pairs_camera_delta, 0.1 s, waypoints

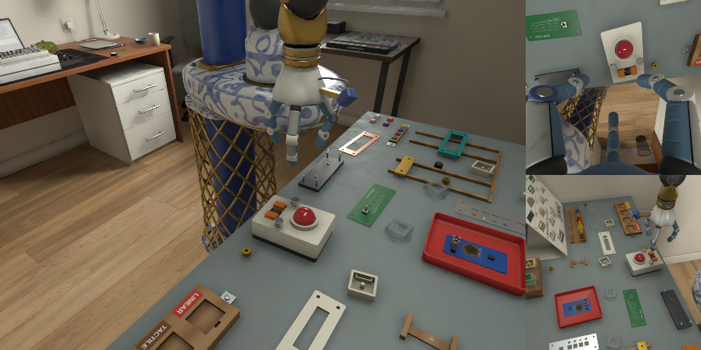R 62 -54 602, 2 83 56, -96 17 -23, 78, tips 0 -47 147, 40 23 146, -40 23 146. Base. Camera 480, -2 -83 -56

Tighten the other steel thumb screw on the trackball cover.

position x=+0 y=-13 z=-9 rotation rx=+0.0 ry=-10.3 rz=-7.1 grip=+2 thumb thumb_x=+0 thumb_y=-1 thumb_z=+0 index index_x=+1 index_y=+1 index_z=+0 middle middle_x=-1 middle_y=+1 middle_z=+0 | base forward=+0 left=+0 turn_left=+0.0
